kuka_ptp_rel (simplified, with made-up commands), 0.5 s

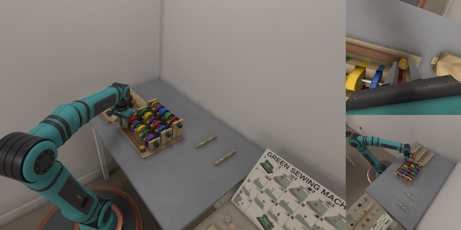R joints -60 -19 125 0 75 9, 251 335 41, 0 0 -100, -79 62 0, 27. Camera 246 -585 811, 24 76 -61, 96 -26 6

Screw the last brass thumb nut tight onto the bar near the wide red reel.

PTP_REL {A1 0.04, A2 0.13, A3 -0.08, A4 -0.06, A5 0.22, A6 59.81}
GRIP(16.8)
